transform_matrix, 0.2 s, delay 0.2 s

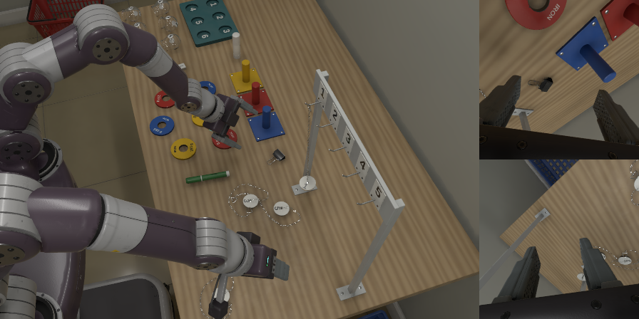R 516 -194 1058, 47 4 -88, -81 43 -41, 52. L 570 268 902, 60 4 -80, 60 64 48, 94. Camera 421 -480 1875, 10 55 -83, 98 -22 -3
right matrix: -0.365 -0.806 0.465 0.516 -0.903 0.429 0.036 -0.194 -0.228 -0.407 -0.884 1.058; gripper: 0.052
left matrix: -0.529 0.601 0.599 0.570 0.769 0.638 0.039 0.268 -0.359 0.481 -0.800 0.902; gripper: 0.094

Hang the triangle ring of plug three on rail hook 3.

right matrix: -0.365 -0.807 0.464 0.516 -0.903 0.429 0.036 -0.194 -0.229 -0.406 -0.885 1.058
left matrix: -0.939 -0.028 0.344 0.575 -0.019 0.999 0.030 0.211 -0.344 0.021 -0.939 0.870
